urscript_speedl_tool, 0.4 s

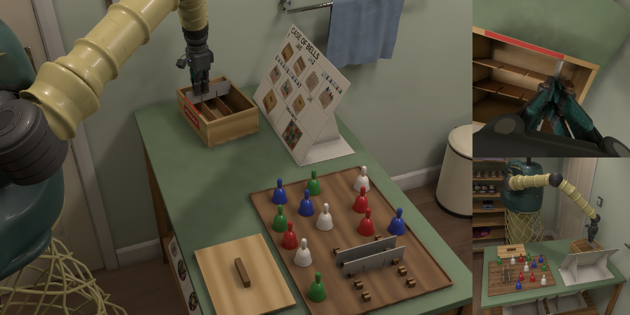R -160 1012 1651, 0 100 0, -46 0 89, 2. Base. Camera 1125, -2 62 78, 100 4 0

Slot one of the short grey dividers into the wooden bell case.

speedl(in_tool([0.000, -0.001, 0.095, 0.00, 0.00, 0.00]), a=5)
rq_move(255)
set_base([0.000, 0.000, 0.000])
